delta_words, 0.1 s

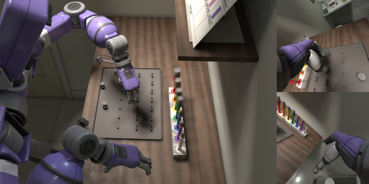R -43 793 376, 0 100 0, 99 0 14, 96, tips 15 -12 123, 21 106 124, 4 106 125, -13 107 122. L -52 930 756, 0 100 0, -48 0 88, 38, tips 15 -20 124, 23 -73 126, 6 -73 125, -10 -40 66. Base. Camera 1055, -1 77 64, 100 1 0

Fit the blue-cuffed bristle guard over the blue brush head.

R down 1 tipaway 0 L left 44 down 27 away 12 cw 8t500500500i500500500m500500500r500500500
